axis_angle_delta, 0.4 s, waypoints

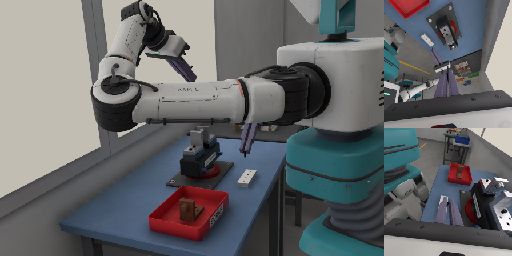R 386 -40 957, -35 74 -57, 91 42 0, 9. L 443 131 1213, 14 -73 -67, 99 12 8, 4. Base. Camera -344 812 1355, 73 -63 -27, -66 -75 -6

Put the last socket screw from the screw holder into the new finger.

right position: 8.0 -2.8 6.3; rotation: -0.29 -0.62 -0.73 0.1; gripper: 0.0
left position: 0.0 0.0 0.0; gripper: 0.0
base: 0.0 0.0 0.0
